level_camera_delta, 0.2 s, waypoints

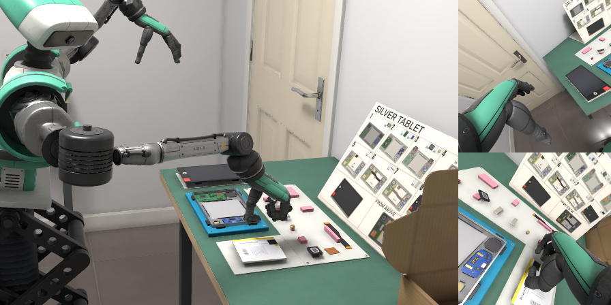R 106 596 1213, -8 100 -2, 95 8 29, 17, tips 17 23 106, 17 67 107, 6 43 74, -10 40 65, -21 39 59. L -200 327 1736, 0 100 0, -96 0 -29, 96, tips 15 12 123, 21 -106 124, 4 -106 125, -13 -107 122, -28 -104 102. Base. Camera 1494, 1 33 94, 100 -3 0

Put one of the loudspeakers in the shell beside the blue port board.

R545501474501500496499t500502501i499502501m500500500r500500500l501500500 L499501500 B500500500
